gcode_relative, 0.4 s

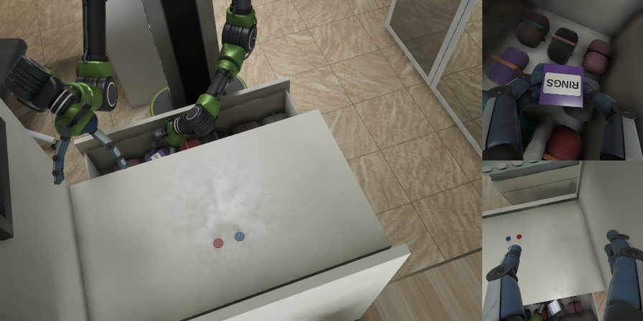R 665 -359 1063, 66 -8 -75, -11 -99 0, 126, tips 0 -75 146, 12 74 147, -12 74 147. L 410 -230 634, 22 -62 -75, -94 -35 1, 54, tips 0 35 145, 12 -36 146, -12 -36 146. Camera 1275 -145 1937, -50 11 -86, 32 95 -6

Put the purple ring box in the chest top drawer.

T2 G91 G1 X0.0 Y0.0 Z0.0 A0.0 B0.0 C0.0 S59.1
T2 M100 (thumb) 0.0 16.6 2.9
T2 M100 (index) 0.0 -14.0 1.7
T2 M100 (middle) 0.0 -13.6 1.9
